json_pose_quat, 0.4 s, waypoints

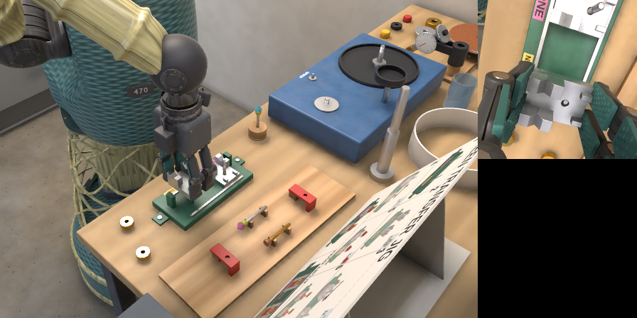R 528 22 76, 0 0 -100, 88 48 0, 55. Camera 1137 -105 697, -68 25 -68, 34 94 1
{"arm": {"position": [0.528, 0.022, 0.076], "rotation": [0.002, -0.512, -0.859, -0.001], "gripper": 0.055}}

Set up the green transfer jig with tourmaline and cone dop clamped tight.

{"arm": {"position": [0.528, 0.022, 0.066], "gripper": 0.044}}
